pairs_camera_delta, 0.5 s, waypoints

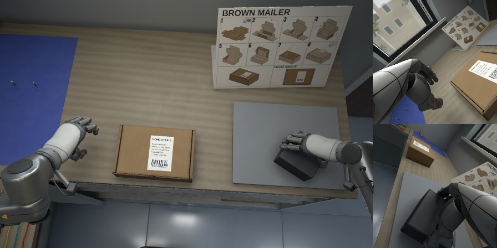R 376 106 964, -1 33 94, -82 -54 18, 104, tips 9 -12 131, 25 121 131, 7 119 133, -11 118 129. L -277 50 843, 7 14 99, -32 94 -11, 45, tips 14 -20 134, 25 -81 135, 6 -82 136, -11 -82 131. Base. Camera 1882, 0 -33 -94

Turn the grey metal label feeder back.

R: position x=+5 y=+0 z=-3 rotation rx=+0.2 ry=-7.7 rz=-22.3 grip=-3 thumb thumb_x=-7 thumb_y=+30 thumb_z=+1 index index_x=+0 index_y=-29 index_z=+7 middle middle_x=+1 middle_y=-15 middle_z=+1 ring ring_x=+0 ring_y=-8 ring_z=+2 | L: position x=+0 y=+0 z=+0 rotation rx=+0.0 ry=+0.1 rz=+0.0 grip=+1 thumb thumb_x=-1 thumb_y=+0 thumb_z=+0 index index_x=+0 index_y=+0 index_z=+0 middle middle_x=+0 middle_y=+0 middle_z=+0 ring ring_x=+0 ring_y=+0 ring_z=+0 | base forward=+0 left=+0 turn_left=+0.0
